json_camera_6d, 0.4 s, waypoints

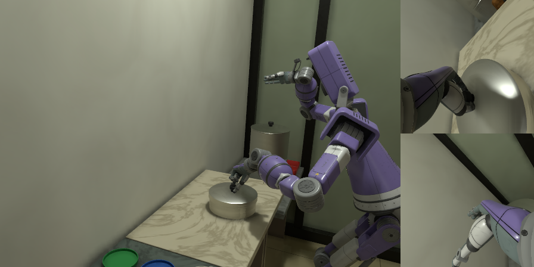R 364 -306 1857, -98 9 18, 17 -14 98, 96, tips 15 -12 123, 21 106 124, 4 106 125, -13 107 122. L 152 248 1527, -48 87 13, 19 25 -95, 13, tips 16 -28 124, 15 -66 125, 7 -45 63, -10 -43 56. Base. Camera 744, 3 -96 -27
{"right": {"position": [0.364, -0.306, 1.857], "rotation": [-0.119, -0.985, -0.124, 0.169, -0.143, 0.975], "gripper": 0.096, "thumb": [0.015, -0.012, 0.123], "index": [0.021, 0.106, 0.124], "middle": [0.004, 0.106, 0.125], "ring": [-0.013, 0.107, 0.122]}, "left": {"position": [0.152, 0.248, 1.527], "rotation": [0.857, 0.429, 0.285, 0.189, 0.251, -0.949], "gripper": 0.013, "thumb": [0.016, -0.028, 0.124], "index": [0.015, -0.066, 0.125], "middle": [0.007, -0.045, 0.063], "ring": [-0.010, -0.043, 0.056]}, "base": [0.000, 0.000, 0.000]}

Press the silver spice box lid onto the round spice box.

{"right": {"position": [0.361, -0.306, 1.858], "rotation": [-0.120, -0.985, -0.124, 0.169, -0.143, 0.975], "gripper": 0.096, "thumb": [0.015, -0.012, 0.123], "index": [0.021, 0.106, 0.124], "middle": [0.004, 0.106, 0.125], "ring": [-0.013, 0.107, 0.122]}, "left": {"position": [0.152, 0.254, 1.528], "rotation": [0.866, 0.419, 0.275, 0.184, 0.244, -0.952], "gripper": 0.000, "thumb": [0.020, -0.065, 0.108], "index": [0.021, -0.031, 0.109], "middle": [0.007, -0.044, 0.064], "ring": [-0.010, -0.043, 0.056]}, "base": [0.000, 0.000, 0.000]}
